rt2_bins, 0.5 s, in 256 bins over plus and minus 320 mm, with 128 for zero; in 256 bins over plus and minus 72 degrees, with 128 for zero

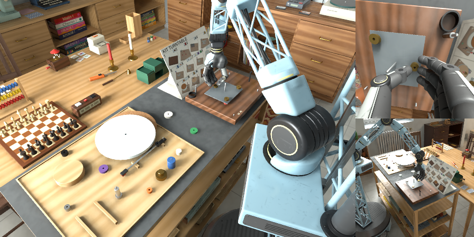R 410 -587 925, -7 2 -100, 95 -30 -7, 12, tips 0 -19 176, 30 16 178, 0 16 178, -30 17 179. Base. Camera 223 590 1709, 25 -70 -67, -95 -32 -1

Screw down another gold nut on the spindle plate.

0 128 128 128 133 124 224 236 128 128 128 128 128 128 128 128 128 128 128 128 128 128 128
